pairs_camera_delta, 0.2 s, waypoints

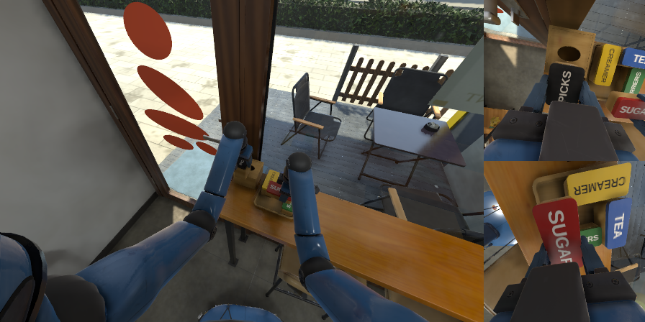R 181 135 788, -1 57 82, 41 -75 53, 54. L 3 3 831, 12 45 88, 91 30 -28, 56. Base. Camera 1741, 0 -68 -73

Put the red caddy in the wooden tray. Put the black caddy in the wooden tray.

R: position x=+2 y=+0 z=-1 rotation rx=+0.1 ry=-0.1 rz=+0.1 grip=-10 | L: position x=+2 y=+0 z=-1 rotation rx=+0.1 ry=-0.1 rz=+0.1 grip=-10 | base forward=+5 left=+22 turn_left=+0.5
